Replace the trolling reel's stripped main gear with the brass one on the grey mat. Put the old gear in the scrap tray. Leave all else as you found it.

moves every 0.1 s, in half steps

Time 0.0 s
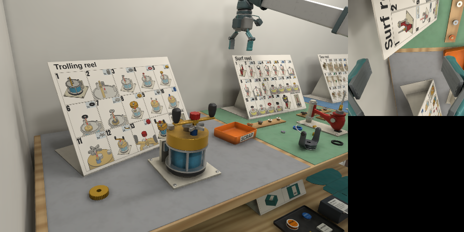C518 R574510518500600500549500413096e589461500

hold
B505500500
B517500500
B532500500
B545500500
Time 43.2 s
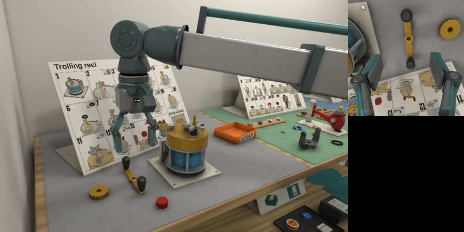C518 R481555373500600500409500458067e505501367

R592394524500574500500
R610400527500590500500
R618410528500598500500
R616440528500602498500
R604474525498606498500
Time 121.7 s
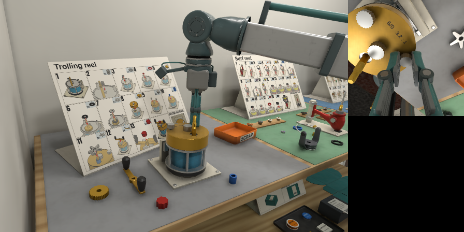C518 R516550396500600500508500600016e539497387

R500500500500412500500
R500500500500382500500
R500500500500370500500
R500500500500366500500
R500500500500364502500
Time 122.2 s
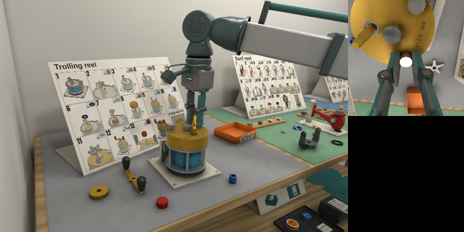C518 R516550396500600500428500570016e538497387

R500500500500364502500
R500500500500364500500
R500500500500366500500
R500500500500366500500
R500500500500366500500
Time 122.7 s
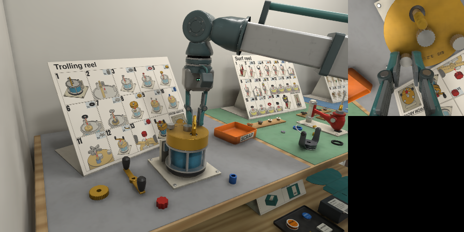C518 R516550396500600500403500476016e539497387

R500500500500364500500
R500500500500364500500
R500500500500364500500
R500500500500364500500
R500500500500366500500
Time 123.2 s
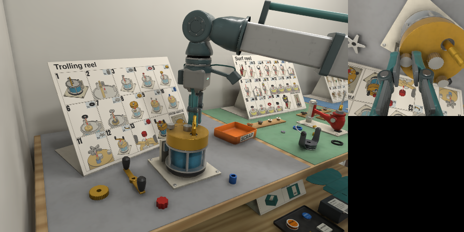C518 R516550396500600500469500405016e538497387

R500500500500366500500
R500500500500366500500
R500500500500364500500
R500500500500364500500
R500500500500364500500
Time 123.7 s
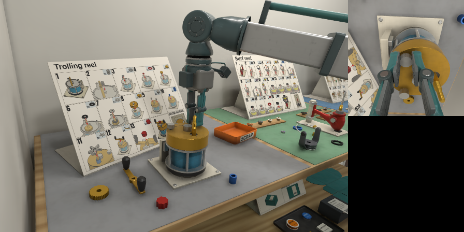C518 R516550396500600500564500423016e538497387

R500500500500364500500
R500500500500366500500
R500500500500366500500
R500500500500366500500
R500500500500364500500
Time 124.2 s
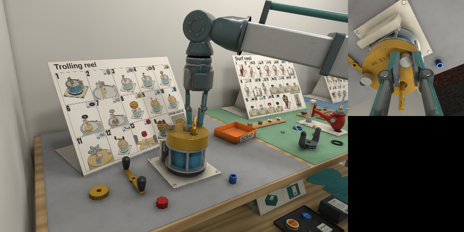C518 R516550396500600500599500514016e539497387

R500500500500364500500
R500500500500370500500
R500500500500404500500
R500500500500442500510
hold
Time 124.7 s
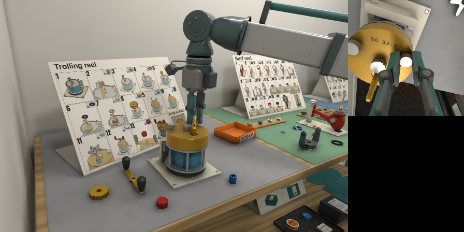C518 R516550396500600500566500576016e539497387

hold
hold
hold
hold
R500500500500508500500
R500500500500544500500
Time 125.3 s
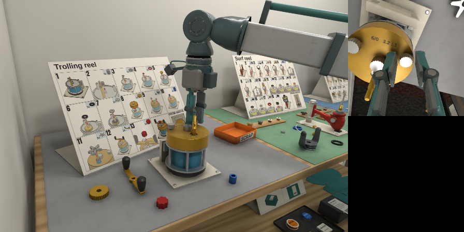C518 R516550396500600500564500577027e539497387

R500500500500588500500
R500500500500620500500
R500500500500632500500
R500500500500634500500
R500500500500636500500
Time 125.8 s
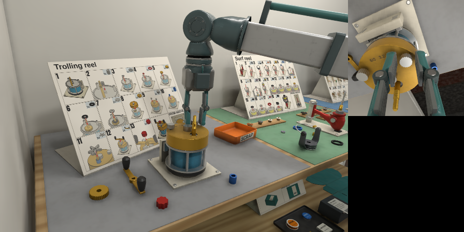C518 R516550396500600500600500507027e539497387

R500500500500636500500
R500500500500636500500
R500500500500636500500
R500500500500636500500
R500500500500636500500
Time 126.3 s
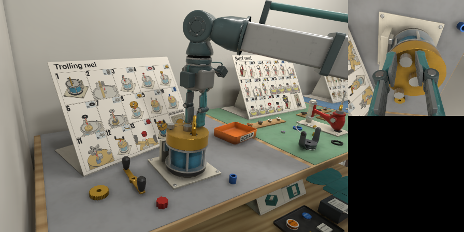C518 R516550396500600500559500419027e539497386

R500500500500636500500
R500500500498636500500
R500500500498636500500
R500500500500636500500
R500500500500636500500
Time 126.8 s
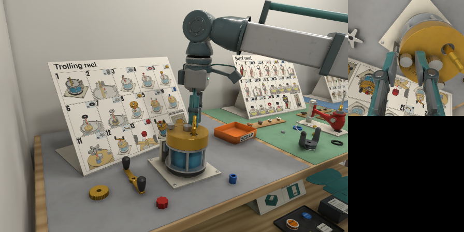C518 R516550396500600500462500408027e539497387

R498500500500636500500
R500500500500636500500
R500500500500636500500
R500500500500636500500
R500500500500636500500
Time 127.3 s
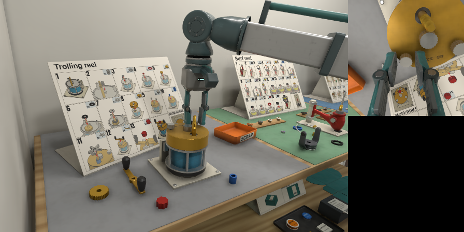C518 R516550396500600500401500484027e538497387

R500500500500636500500
R500500500500636500500
R500500500500636500500
R500500500500636500500
R500500500500636500500
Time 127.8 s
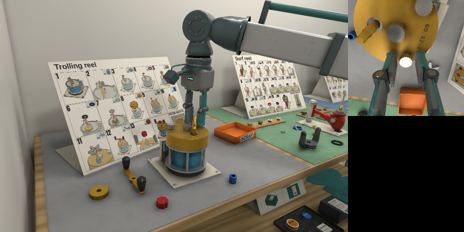C518 R516550396500600500435500576027e538497387

R500500500500636500500
R500500500500628500500
R500500500500590500500
R500500500500548500500
hold
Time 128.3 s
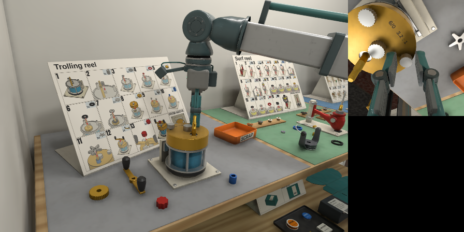C518 R516550396500600500509500600027e538497387

hold
hold
hold
R500500500500500500483
hold
hold
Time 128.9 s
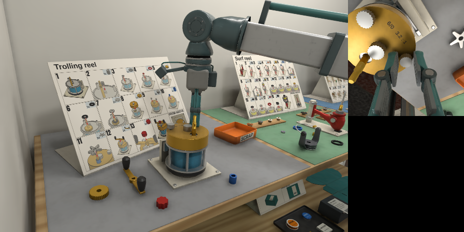C518 R516550396500600500511500599022e538497387

hold
hold
hold
R500500500500476500500
R500500500500432500500
